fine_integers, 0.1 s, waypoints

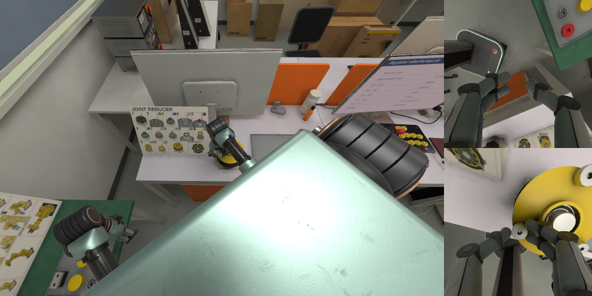R 420 -261 140, -1 -3 -100, -29 -96 3, 21, tips 0 -19 145, 12 20 147, -12 19 146. L 345 230 209, 0 0 -100, 94 34 0, 24, tips 0 21 145, 12 -19 147, -12 -20 146. Base. Camera 105 -40 886, 39 -30 -87, -60 -80 0
41999,-26058,14033,30780,-4617,-21,2134,0,-1903,14477,1152,1956,14661,-1151,1927,14647,34535,22979,20868,-18009,-25711,-39,2385,0,2134,14521,1151,-1928,14681,-1151,-1994,14647,0,0,0

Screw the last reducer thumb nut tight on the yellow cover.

41825,-26119,14042,29457,9885,132,2240,0,-1910,14473,1151,1888,14648,-1152,1927,14619,34490,22946,20789,-18004,-25690,117,2371,0,2122,14538,1151,-1937,14676,-1151,-1984,14651,17,0,3
